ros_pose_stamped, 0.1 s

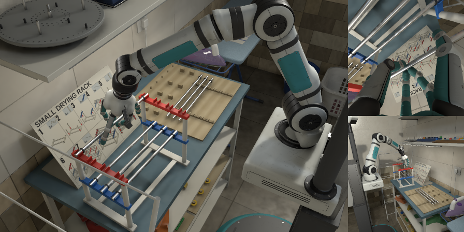R 606 279 1133, 34 -2 -94, 94 -6 34, 11, tips 0 -14 147, 89 -29 145, 7 11 147, -8 11 147, -90 -29 145. Base. Camera -2 918 1921, 38 -64 -67, -86 -51 0
pose: {position: {x: 0.6064, y: 0.2792, z: 1.1329}, orientation: {x: 0.717, y: 0.675, z: 0.120, w: 0.124}}
gripper: {position: 0.0111}
thumb: {thumb_x: 0.0000, thumb_y: -0.0144, thumb_z: 0.1475}
index: {index_x: 0.0889, index_y: -0.0287, index_z: 0.1450}
middle: {middle_x: 0.0070, middle_y: 0.0110, middle_z: 0.1468}
ring: {ring_x: -0.0076, ring_y: 0.0108, ring_z: 0.1469}
little: {little_x: -0.0897, little_y: -0.0293, little_z: 0.1446}
base: {forward: 0.0000, left: 0.0000, turn_left: 0.000}

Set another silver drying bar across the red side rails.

pose: {position: {x: 0.6067, y: 0.2791, z: 1.1327}, orientation: {x: 0.717, y: 0.675, z: 0.120, w: 0.124}}
gripper: {position: 0.0116}
thumb: {thumb_x: 0.0000, thumb_y: -0.0147, thumb_z: 0.1464}
index: {index_x: 0.0886, index_y: -0.0286, index_z: 0.1452}
middle: {middle_x: 0.0080, middle_y: 0.0114, middle_z: 0.1458}
ring: {ring_x: -0.0084, ring_y: 0.0105, ring_z: 0.1460}
little: {little_x: -0.0894, little_y: -0.0293, little_z: 0.1447}
base: {forward: -0.0002, left: 0.0002, turn_left: -0.001}
